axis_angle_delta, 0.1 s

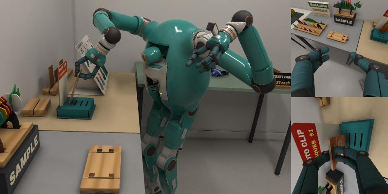R 559 -2 172, 45 -35 -82, -67 48 -57, 0, tips 0 -21 147, 12 -6 135, -12 -5 135. L 357 466 319, 75 -15 -64, -27 -96 -8, 53, tips 0 36 145, 12 -34 147, -12 -34 146. Base. Camera 1036 1022 528, -60 -71 -37, -78 62 7

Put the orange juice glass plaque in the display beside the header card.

right position: 1.5 -1.1 0.4; rotation: 0.57 0.82 0.00 7.8; gripper: 0.0; thumb: 0.0 1.1 -0.4; index: 0.0 -0.6 -0.4; middle: 0.0 -0.6 -0.4
left position: 0.0 0.0 0.0; rotation: 0.08 0.76 -0.65 0.1; gripper: 5.3; thumb: 0.0 0.0 0.0; index: 0.0 0.0 0.0; middle: 0.0 0.0 0.0
base: 0.0 0.0 0.0
